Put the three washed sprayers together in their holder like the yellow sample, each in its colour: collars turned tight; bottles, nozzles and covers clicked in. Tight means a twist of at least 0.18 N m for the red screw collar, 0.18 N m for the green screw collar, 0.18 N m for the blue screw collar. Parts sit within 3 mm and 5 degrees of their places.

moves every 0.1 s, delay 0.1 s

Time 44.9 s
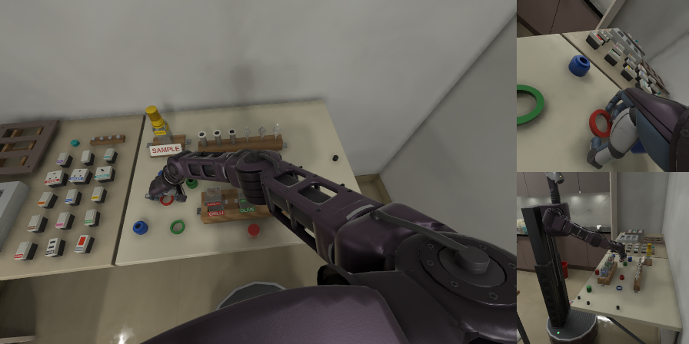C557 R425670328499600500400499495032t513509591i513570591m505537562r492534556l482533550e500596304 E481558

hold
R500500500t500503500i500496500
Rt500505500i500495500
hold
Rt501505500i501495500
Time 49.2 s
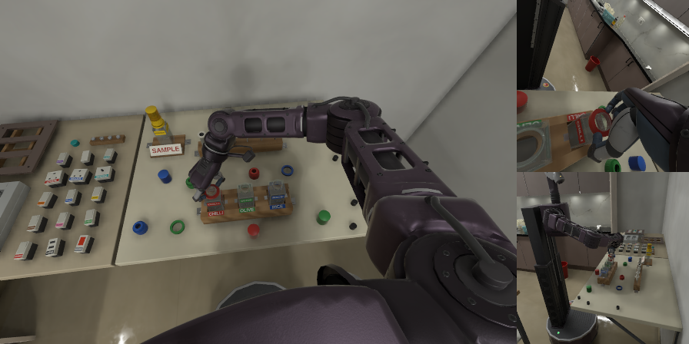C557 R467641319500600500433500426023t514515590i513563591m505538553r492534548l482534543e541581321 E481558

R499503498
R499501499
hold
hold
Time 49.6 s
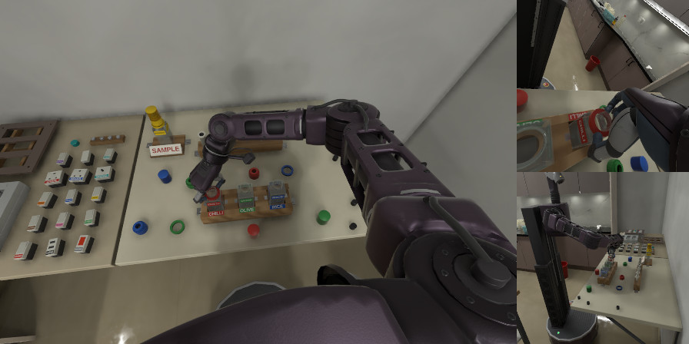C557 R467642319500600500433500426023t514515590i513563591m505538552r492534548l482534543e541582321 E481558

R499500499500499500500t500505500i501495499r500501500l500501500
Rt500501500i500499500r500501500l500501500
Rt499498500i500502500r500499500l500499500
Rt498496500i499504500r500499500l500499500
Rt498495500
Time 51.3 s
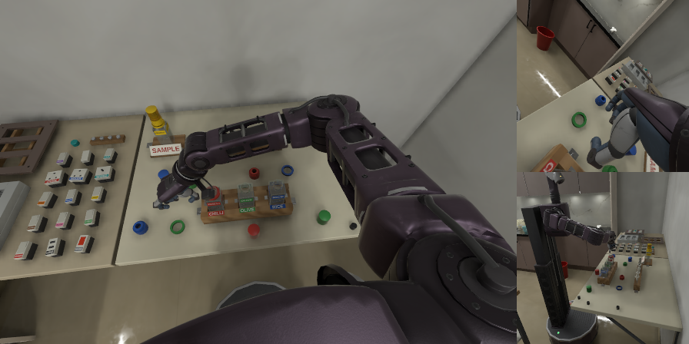C557 R444644308501600500401501483032t513509591i513570592m505536561r492534553l482533548e529585319 E481558

R484553491501529501500l500500501
R492548495501521501500r500500502l500500501
R498535498501512500500l500500502
hold
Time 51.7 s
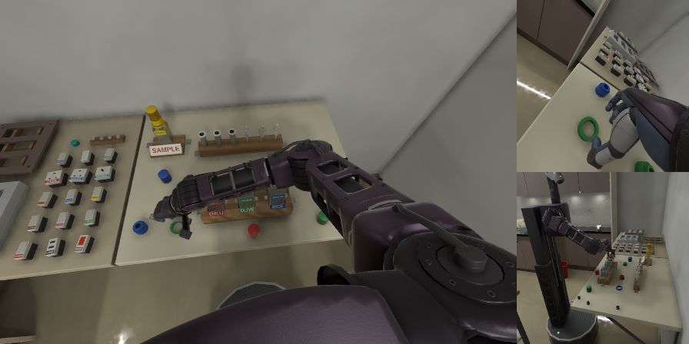C557 R438661305500600500401500515032t513509591i513570592m505537562r492534555l482533549e525600311 E481558

R500505499
hold
hold
R500505500
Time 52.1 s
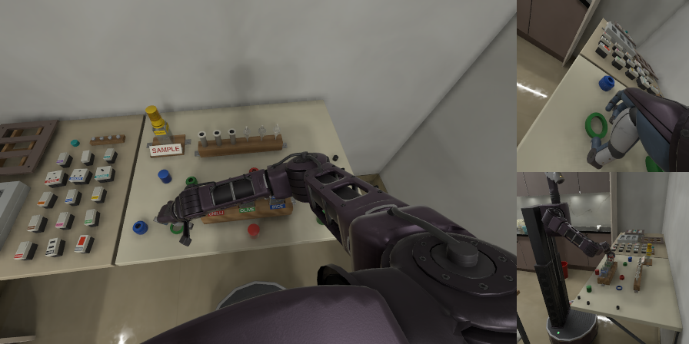C557 R438666305500600500402500520032t513509591i513570592m505537562r492534556l482533550e525603308 E481558

R499510501
R499511501
R500509500
hold
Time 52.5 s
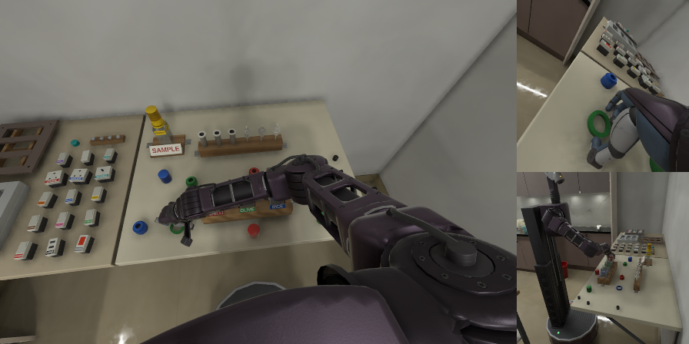C557 R438669305500600500402500520032t513509591i513570592m505537562r492534556l482533550e524604307 E481558

hold
hold
Rt500504500i500495500
Rt501505500
Ri501495500
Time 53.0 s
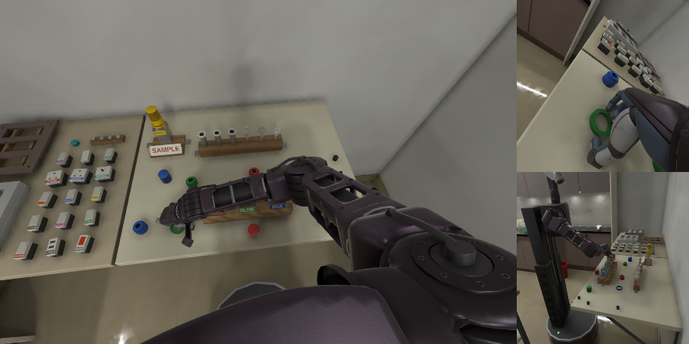C557 R438670305500600500402500520031t513509591i513569592m505537562r492534556l482533550e524605307 E481558

Rt501505500i501495500
Rt500501500i500499500
Rt500503499i500497499m500500499r500500499l501500499
Rt500505498i501494498m500500497r500500497l501500498
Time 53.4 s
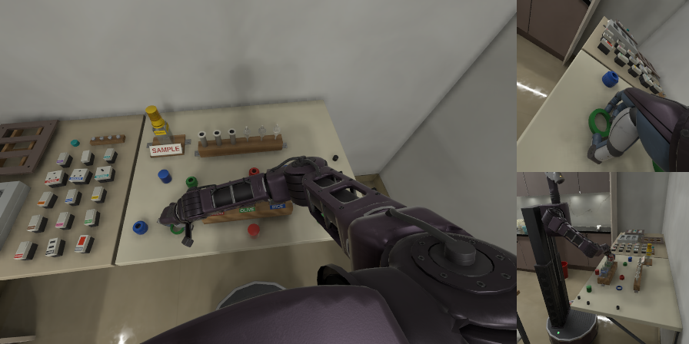C557 R438670305500600500402500520025t513513591i514565592m505537562r492534556l482533550e524605307 E481558

Rt500507499i501492498
R499500499t500504499i501495499m500500497l501500498
R499496499t500502500i500497500m500500497r500500498l500500498
R499490499500499500500r500500498l500500498
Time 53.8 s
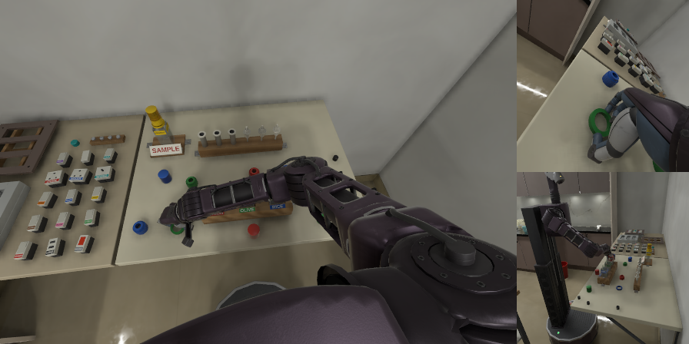C557 R438670305500600500402500520024t513514590i514564591m505537559r492534553l483533548e524605307 E481558

R499482500500497500500m500500497r500500498l500500498
R499476499500494500500r500500498l500501498
R501468500500492500500
R503460500500489500500
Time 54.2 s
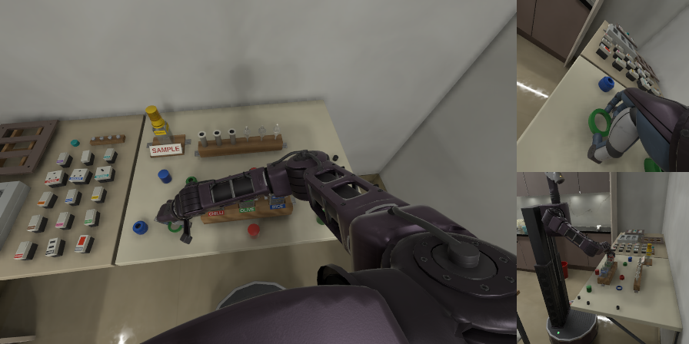C557 R438664305500600500401500516024t513514591i513564592m505537556r492534551l482533546e525601309 E481558

R509454502500487500500t500503499r499501499e510463524
R518452505500486500500t501504499i501495499m500501499l500501499
R527456509500486499500t501505499i501494498r500501499
R535461511499485499500t501506499m500501498r500501498l500501499
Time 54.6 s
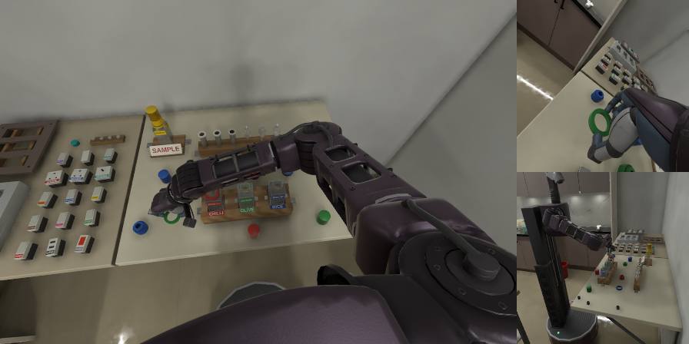C557 R442647306500600501400500499024t513514591i513564592m505537555r491535549l482534545e530588318 E481558

R542467513499485500500t500507499i501493498l500500499
R546473514499485500500i501493498
R548478515500485500500r500501499l500500499
R548481516500485500500t500508498i501492498
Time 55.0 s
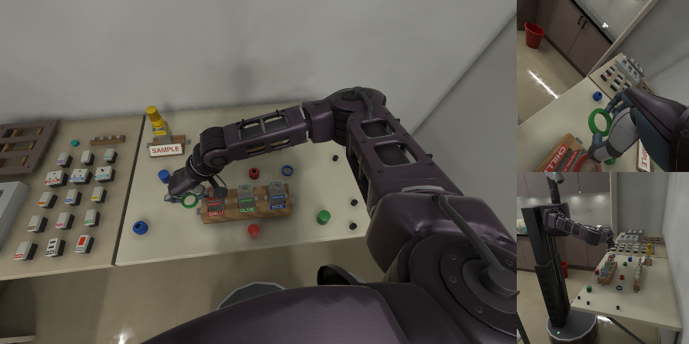C557 R458633311500600500402500479024t513514591i514564591m505538553r492535548l482535544e545575323 E481558

R549484516500485499500
R550486516500485499500
R547495515500485499500
R539510513499486500500
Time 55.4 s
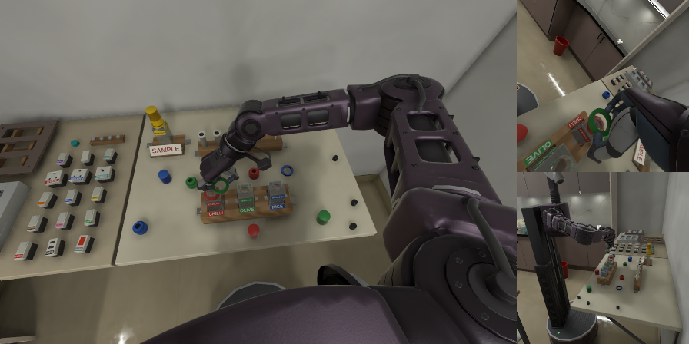C557 R480626319500600501410500457024t513514590i513564591m505538553r492536547l482535543e565568318 E481558

R527523508499489500500
R512527504500494499500t501507499i501493499m500500499e502510497
R503522500t501504499i501495499
R499511499t501503499i501496499m500500501r500500501l500500501
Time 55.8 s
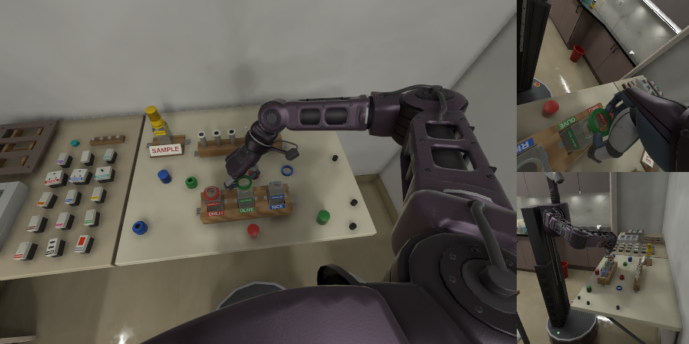C557 R489633322499600500416499446024t513515590i513564591m505538553r492536547l482535543e567571316 E481558

R500503499500500500500r500499501
R500500499i500496499m500499502
Rt499503500r500499501
R499500499
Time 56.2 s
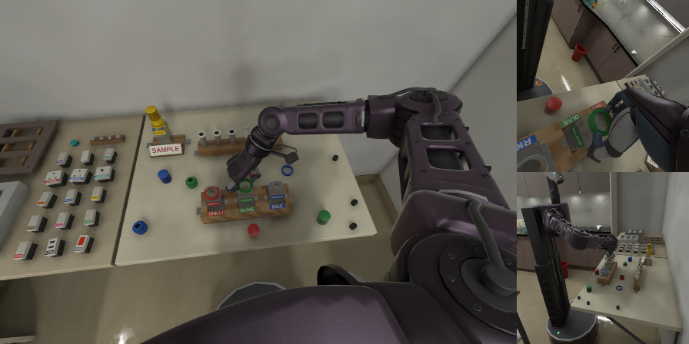C557 R489636322500600500416500446024t514514590i514564591m505538554r492536548l481535544e567572316 E481558

R498501500
R498502501
R498503500
R499505499
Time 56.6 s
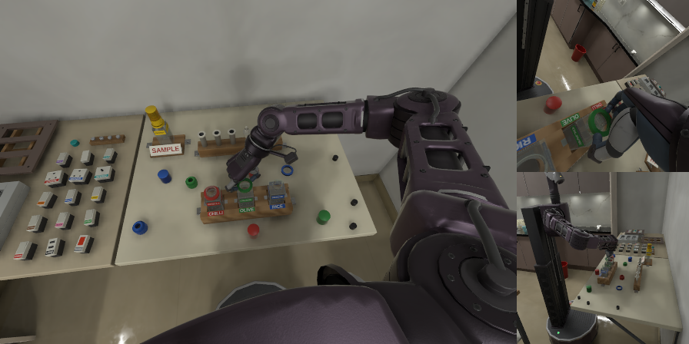C557 R489636322500600500416500446024t513514591i513564591m505537555r492535549l481535544e567573316 E481558

R499506499
R500506499
R499506499
R499506499
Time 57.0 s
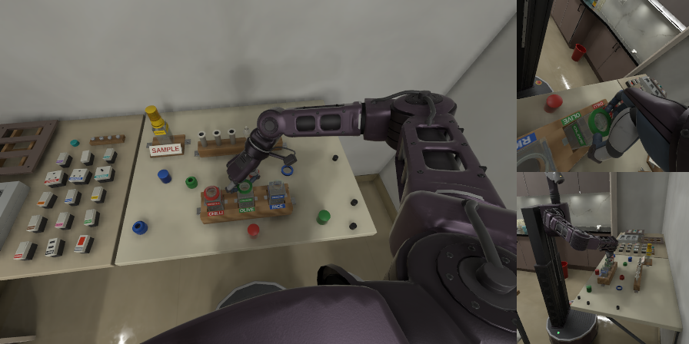C557 R489639322500600500416500446024t513514591i513564591m505537555r492535549l481535544e566574316 E481558

R499506499
R500505499
R500505499
R499504499
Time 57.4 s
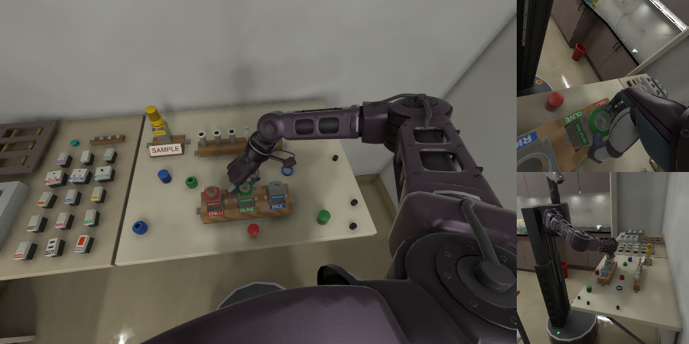C557 R489641322500600500416500446024t513514591i513564591m505537555r492535549l481535544e566575316 E481558

Rt501504499m500500501l501499501
R499500499t501505499i501495499
Rm500501500l501500500
Rr500501499
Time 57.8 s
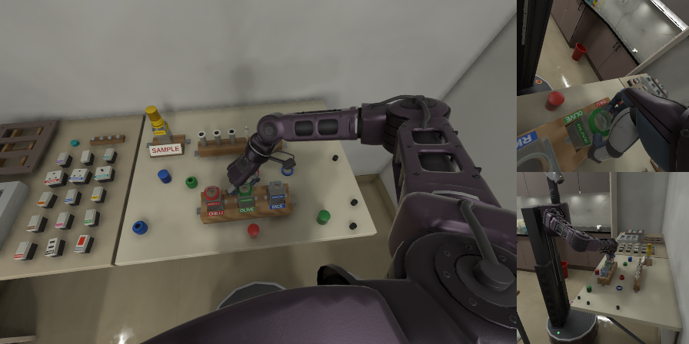C557 R489642322500600500416500446024t513514591i513564591m505537555r492535549l482534544e565576316 E481558

Rl500501499
Rm500500499
hold
Rt500504499
Rt500502500i500498500
Rt500499500i500501500m500500501
R500499499500499500500t499497500i500503500
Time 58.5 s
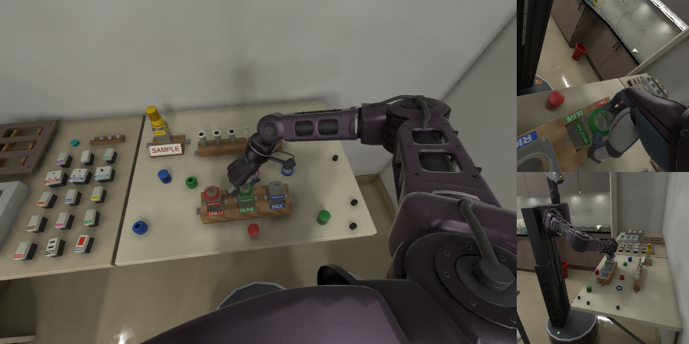C557 R489642322500600500416500446024t514514591i514564592m505538553r492536548l482535544e565576316 E481558

Rt498496500i500504499
Ri500503500
Rt501498500
R499500499t501499500
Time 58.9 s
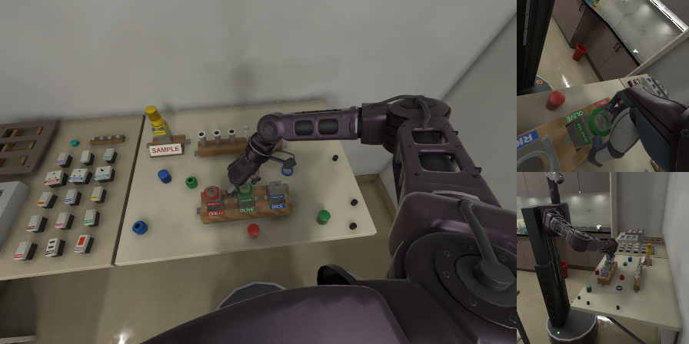C557 R489642322500600500417500445031t512510591i513568592m505538554r492536548l482535544e565576316 E481558

R499494499
R500480500500501500500
R505472505500503500500i499501500m500500502r500500501l500499502
R518477516500505500500m500499504l500499503
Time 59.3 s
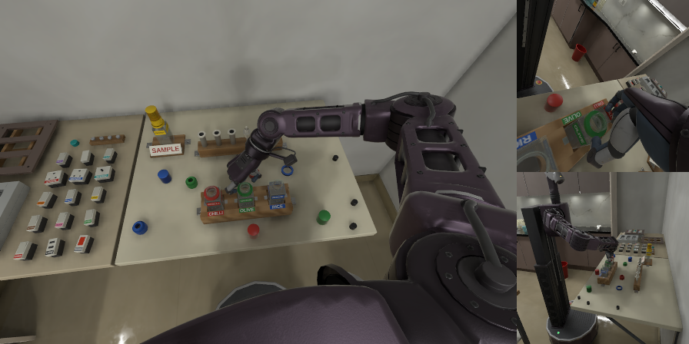C557 R489637322500600500416500446031t513509591i513569592m505538554r492536548l482535544e566574316 E481558

R530491528500506500500m500500505r500498503
R536508534500506500500m500500505r500499503l500500503
R538519536500507499500m500500504
R538524536500507499500r500498503e507506494
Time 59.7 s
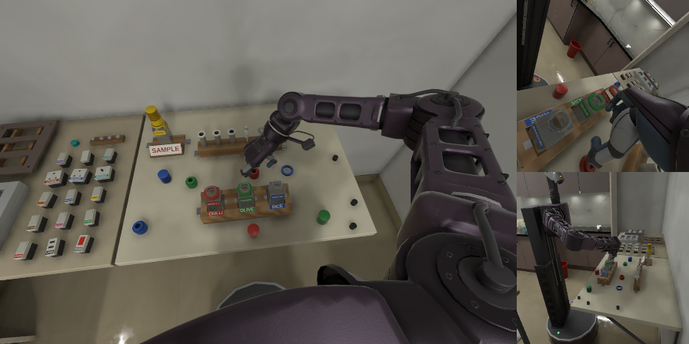C557 R501636334499600500412499453032t513509591i513569592m505537560r492535551l482534547e573572313 E481558

R537525535501507499500r500498503l500500501e502507497
R535528534501506500500e497511498
R533532531501506500500r500501502l501499502
R528539526500507499500
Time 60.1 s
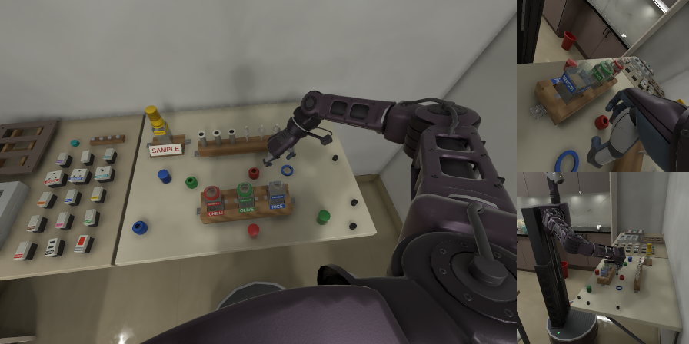C557 R516647348500600500408499461031t513509591i513569592m505537562r492533554l482534548e574575312 E481558

R520543519500506499500
R510542510501505499500
R503533503
R500518500
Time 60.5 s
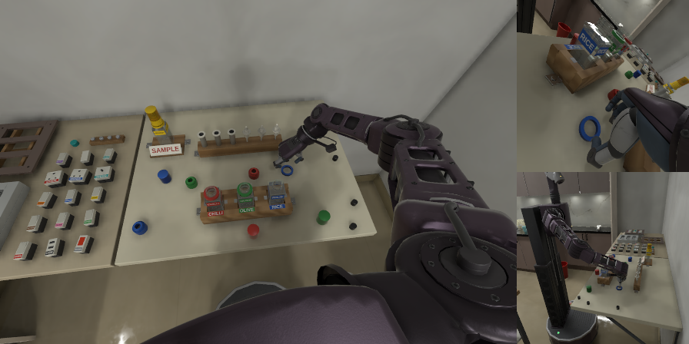C557 R524665355500600499405500469031t513509591i513569592m505537562r492534555l482533550e565587311 E481558

R499505499
hold
R499499499500500500500
R499499499
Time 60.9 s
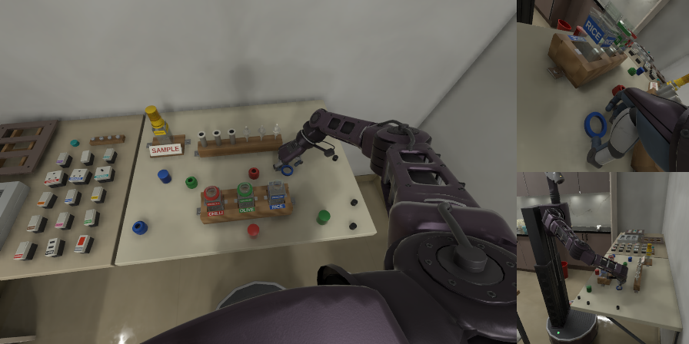C557 R524666355500600500405500469031t513509591i513569592m505537562r492534555l482533550e564588312 E481558

hold
R499503498
R499508498
R499510499
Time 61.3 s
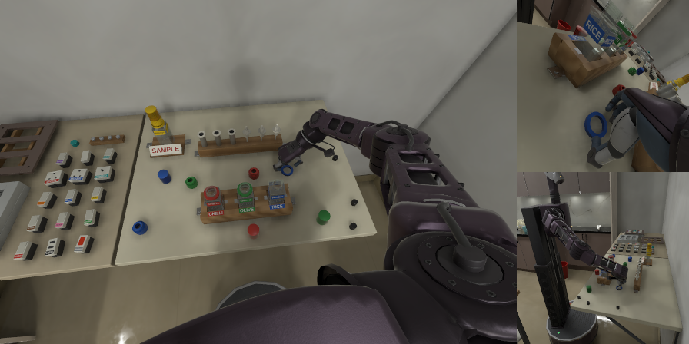C557 R524667355500600500405500469031t513509591i513569592m505537562r492534555l482533550e563588312 E481558

R499508499
R499505499
hold
hold
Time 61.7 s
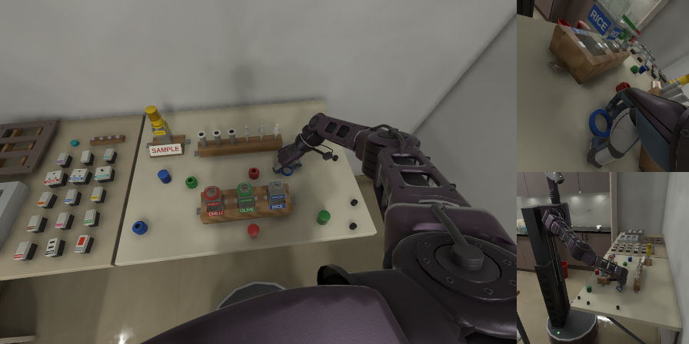C557 R524670355500600500405500469031t513509591i513569592m505537562r492534555l482533550e561591311 E481558

Rt500502500i500497500
Rt500505500i500495500
hold
Rt501505500i501495500
Rt501504500i501495500
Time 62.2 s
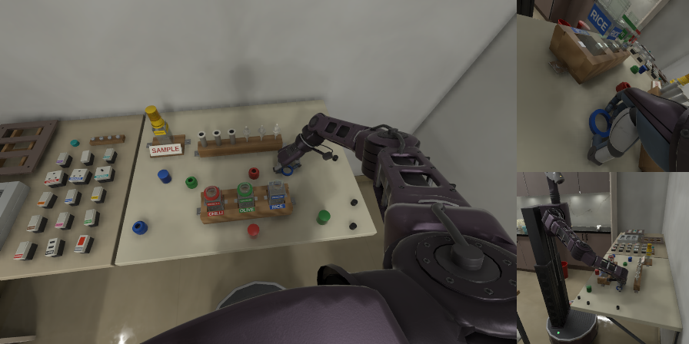C557 R524670355500600500405500469026t513513591i513566592m505537562r492534555l482533550e560591311 E481558

Rt500500499i500498499
Rt500503499i501496499m500500499r500500499l500500499
Rt500506499i501493498m500500497r500500497l500500498
Rt500507499
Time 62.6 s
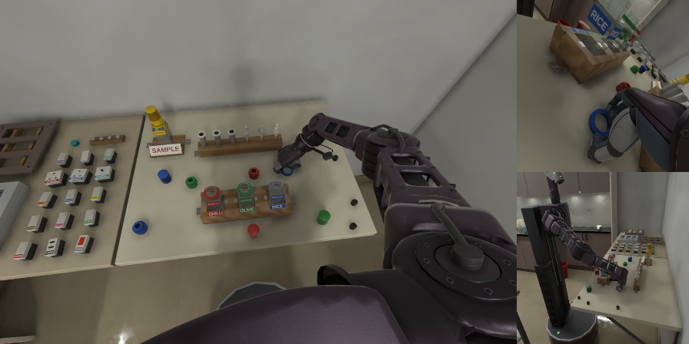C557 R524670355500600500405500469025t513513591i513564591m505537562r492534555l482533550e560591311 E481558

R499495499t501508498i501492498m500500497l500500498
R499488499m500500497r500500498l500500498
R499479498t501508498r500500498e517483500
R498471496m500500497r500500498l501500498
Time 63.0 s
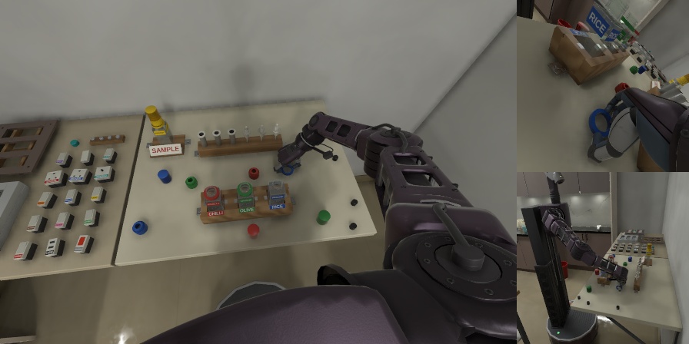C557 R524668355500600500405500469023t514515590i514563591m505537558r492534552l482533547e562590311 E481558

R497463491
R494455484i501492498m500500498r500500498l500501498
R490451476m500500498r499500498l500500498
R487452468
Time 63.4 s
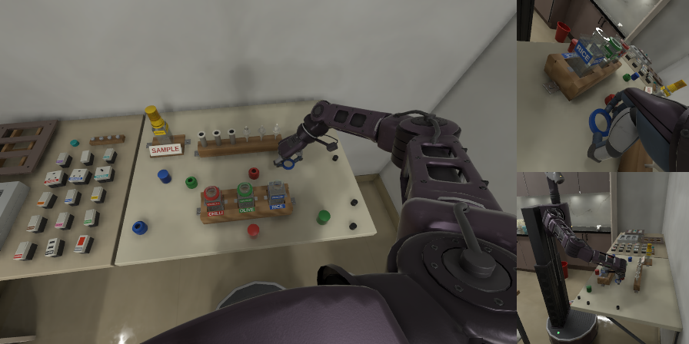C557 R523654352501600500405501469023t514515590i514563591m505537555r492534550l483533545e573580310 E481558

R484456461m500501498r500501498l500501499e528473488
R482459456e524476488
R481466455499500501500e519481489
R482475455
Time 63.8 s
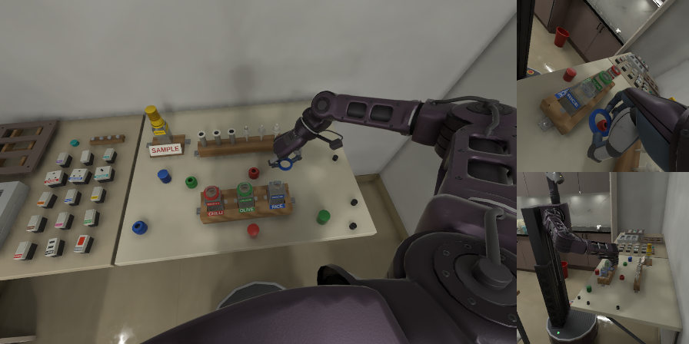C557 R517636338501600501405501469023t514515590i514563591m505538553r492534548l482534544e584569306 E481558

R486492464r499501499l500501499
R492511480
R497520494
hold
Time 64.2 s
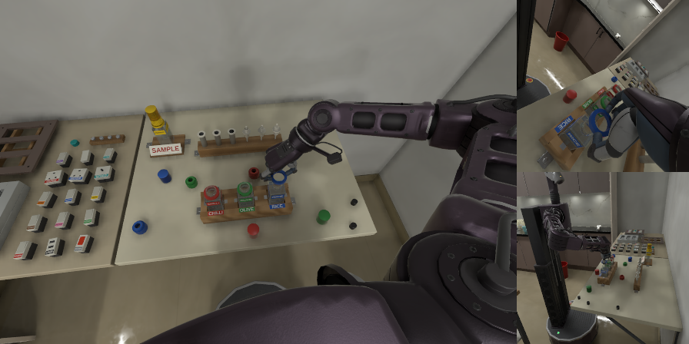C557 R512632324500600500405500469024t514515590i514563591m505538553r491535547l482535543e587567304 E481558

R499504500
hold
hold
hold
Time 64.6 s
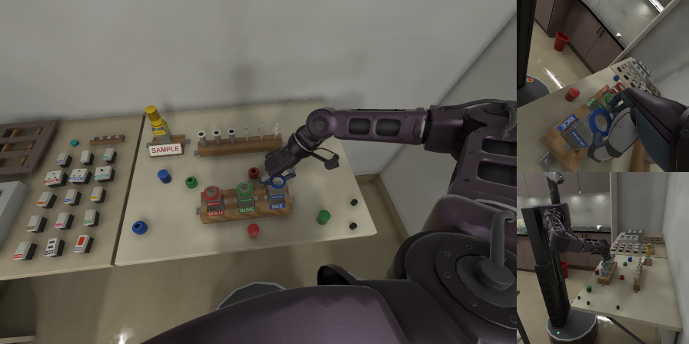C557 R511635324500600500405500469024t514515590i514563591m505538553r491535547l482536543e587568304 E481558

R498500499
R498502499
R498504499
R499505499
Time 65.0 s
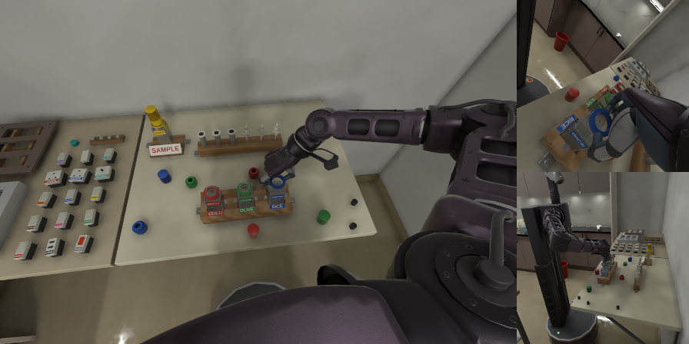C557 R511636324500600500405500469024t514515590i514563591m505538553r491535547l482536543e586569304 E481558

R500505499
R500506499
R499506499
R499506500
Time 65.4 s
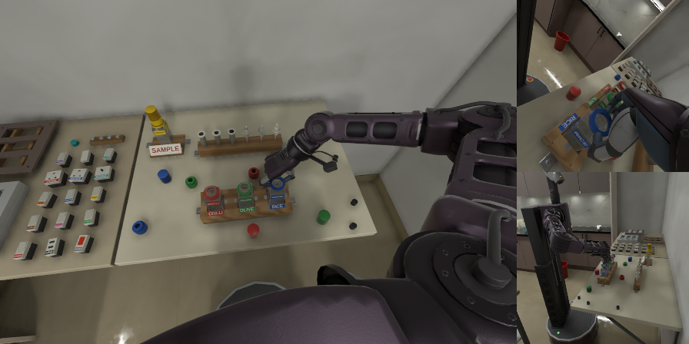C557 R511638324500600500405500469024t514515590i514563591m505538553r491535547l482536543e586570304 E481558

R499506500
R499506499
R499506499
R500504499
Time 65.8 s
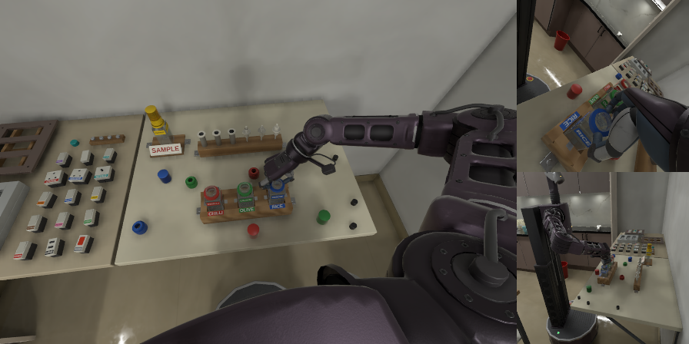C557 R511641324500600500405500469024t514515590i514563591m505538553r491535547l482536543e585571304 E481558

hold
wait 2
Rt500504500i501496499
Rt499500500i500499500
Rt499498500i500502500
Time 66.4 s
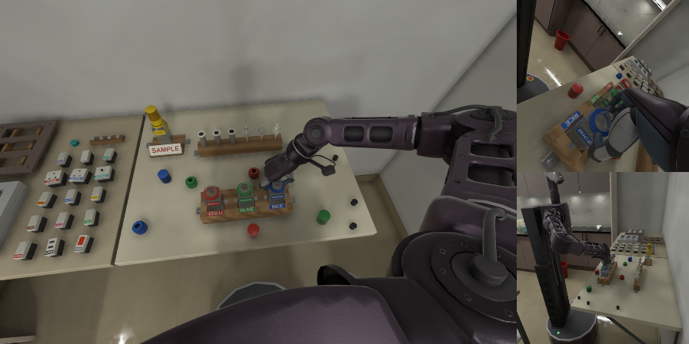C557 R511642324500600500405500469024t514515590i514563591m505538553r491535547l482536543e585571304 E481558

R499500500500499500500t499496500i499504500
Rt498496500
Rt500497500
Rt501499500i500501500
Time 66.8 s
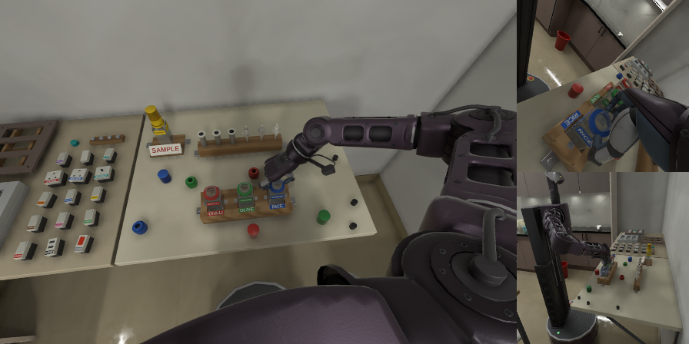C557 R511642324500600500405500468029t512511591i513567592m505538552r491535547l482536543e585572304 E481558

R499497499i500501500
R499492499
R499487499i500501500m500499503r500500501l500499502
R499486499m500499506r500499503
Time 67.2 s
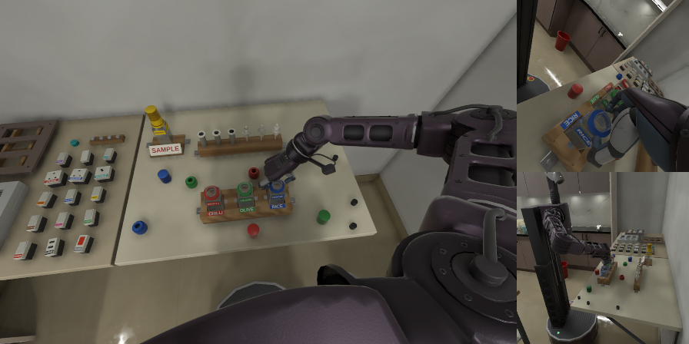C557 R511641324500600500405500468031t513510591i513568591m505538552r491535547l482536543e585571304 E481558

R499489499m500498506r500499506l501498504
R499494499m500499506l501497504
Rm500500504l500499504
Rr500500502l500500503
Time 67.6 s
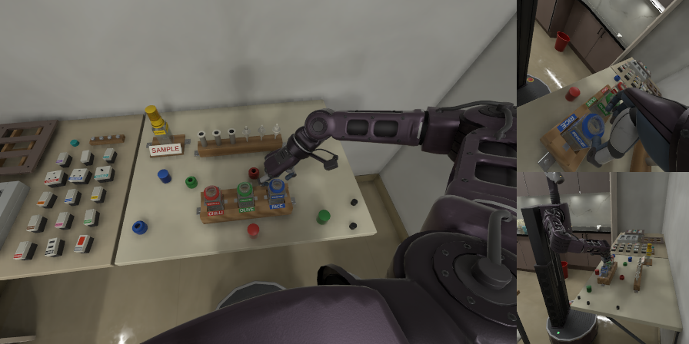C557 R511636324500600500405500468030t513510591i513569591m505536560r491534552l482533547e586569304 E481558

Rm500501502r500500502l500500502
Rm500500501
Rt500498503i500503504m500500504
Rt502493509i502509511m499504519
Rt501487512i504516512m499520535
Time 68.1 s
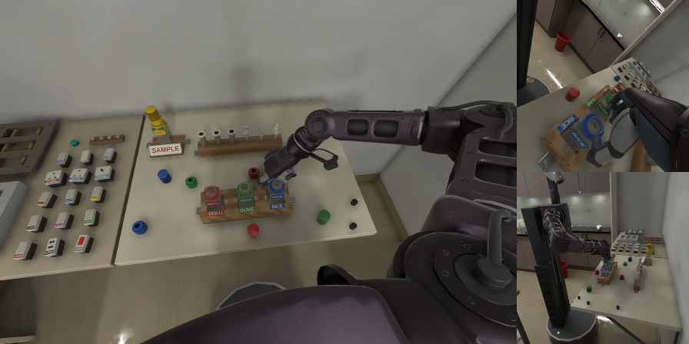C557 R511636324500600500405500468031t513510591i513570592m505536563r491534555l482533550e586569304 E481558

Rt500483509i504515508m500546537r500500501
Ri505507503m501547524
Rt499492500i504504500
Rt499497500m501519501
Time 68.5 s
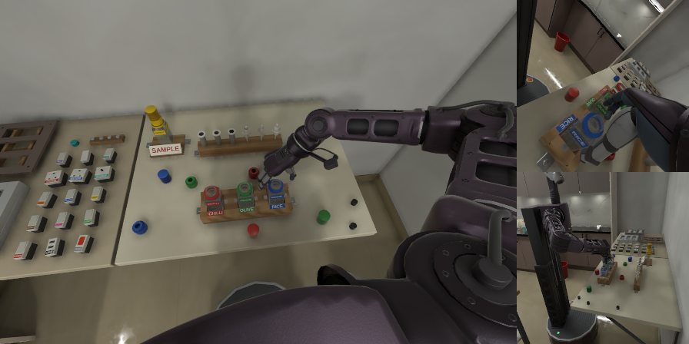C557 R511636324499600500405499468075t514493604i517588605m505572604r491534555l482533550e586569304 E481558

Rm500507500
hold
hold
hold
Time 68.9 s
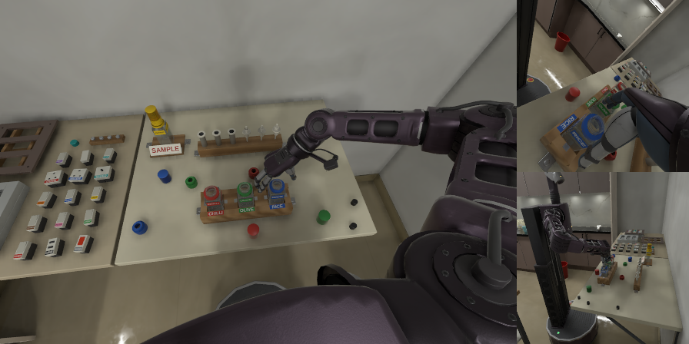C557 R511636324500600500405499468081t513490603i520590604m505590606r491534555l482533550e586569304 E481558

R499497500500501500500t500501500i500498500m500498499
R496486505500507500500t500511501i500488501m500487499
R491475512501514500500t500513501i500485501m500488500
R481476526501520500500t500514500i500486500m500488500e491489510
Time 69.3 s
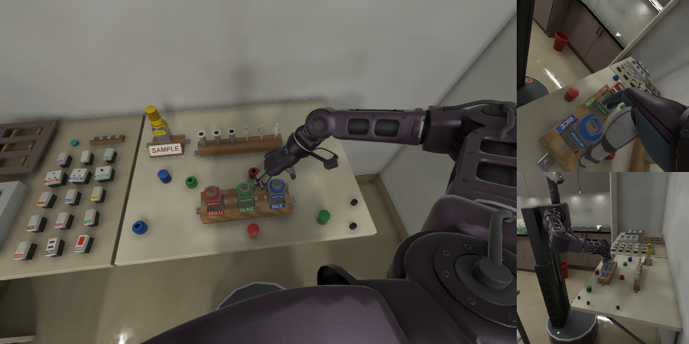C557 R511634325500600499404499472081t513493604i520585605m505586605r491534555l482533550e586569304 E481558

R472483539500524500500t500512500i500488500m500488500
R466492548500527500500t500507500i500495500m500489500
R465498551500528500500t500506500i500495500m500495500
R466500550500527500500i500499500m501500500
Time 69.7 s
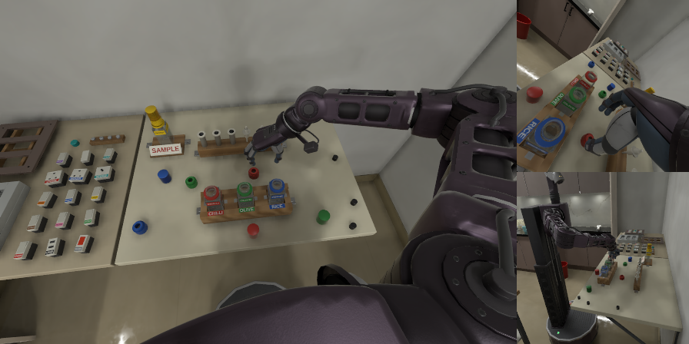C557 R501627339500600500400500503049t513508604i520569605m505570605r491534555l482533550e580566310 E481558

R466500550501527500500t500507500i500497500m500499500r500500499
R465500550501528499500t499500500i500499500m500499500r500499500e458500520
R466502549501528499500t500504500i500497500m500496500e455500518
R467509548501528500500t500498500i500499500m500498500r500500501e450505516
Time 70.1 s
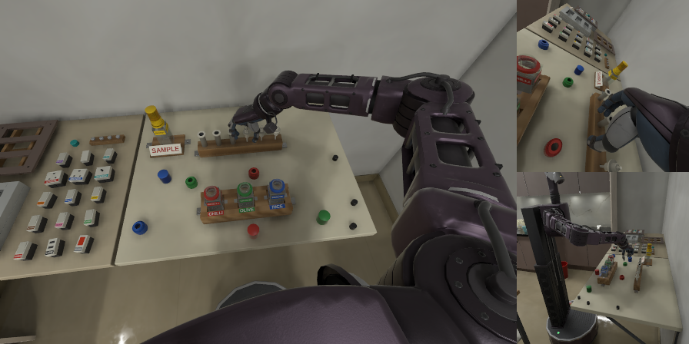C557 R488627359500600499408500539042t513514604i520567605m505568605r491534555l482533550e565567318 E481558

R470518543501526500500t500499500i500500501m500499500
R480529528501521500500i500501500
R490533513501514499500
R498524503501507499500
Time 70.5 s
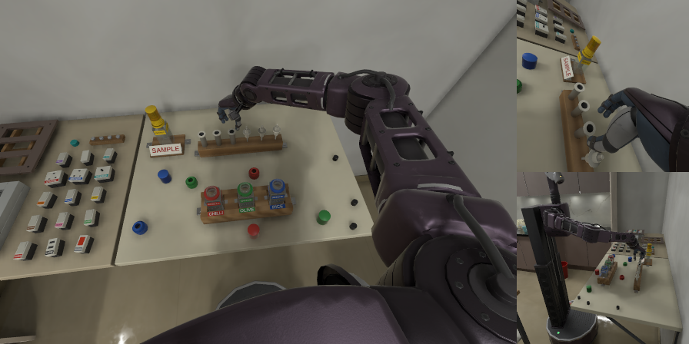C557 R477636377500600499429501570042t513512604i520566606m505566605r491534556l482533550e545573323 E481558

hold
hold
hold
hold
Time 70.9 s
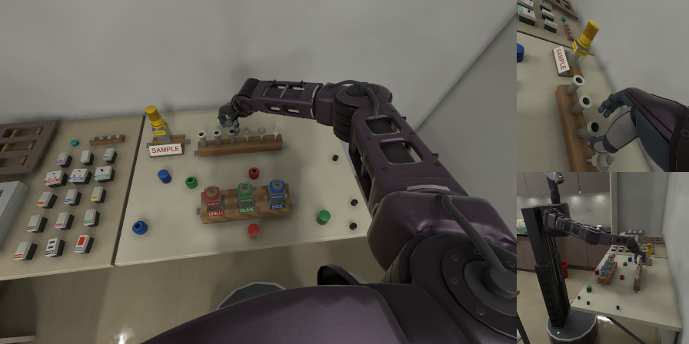C557 R477640378501600500431501573042t513512604i520567605m505566605r491534556l482533550e543574323 E481558

R499506499t500505500i500495500m500495500
R499510499
R499509499t500505500i500495500m500495500
Rt500504500i500495500m500495500
